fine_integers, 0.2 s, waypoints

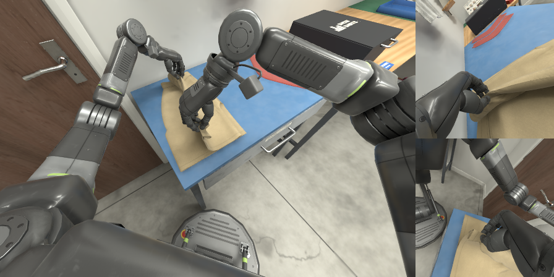R 370 113 298, 4 -7 -100, -46 88 -8, 0, tips 14 45 122, 16 59 126, 3 55 125, -13 50 122, -27 52 109. L 673 319 235, 5 -4 -100, -77 63 -6, 0, tips 17 -45 122, 22 -60 126, 4 -58 125, -12 -53 122, -27 -54 109. Base. Head 15 48. Camera 143 22 604, 53 17 -83, 26 -97 -4
37014,11308,29751,-7477,30312,-1237,0,1442,4549,12178,1645,5907,12593,320,5523,12504,-1286,5034,12207,-2738,5229,10909,67309,31918,23549,-13315,28137,-872,0,1738,-4506,12163,2232,-6015,12579,390,-5755,12493,-1232,-5341,12197,-2749,-5443,10940,0,0,0,2618,8378

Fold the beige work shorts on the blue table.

36335,12509,27545,-8237,29992,-1642,0,1876,7035,10865,1974,3824,11762,424,4726,12100,-1262,5074,12142,-2729,5226,10910,67261,32346,22788,-13019,28141,-1329,0,1893,-6913,10853,2011,-4032,11765,443,-4885,12085,-1229,-5309,12184,-2745,-5438,10941,14,-16,0,2616,8375
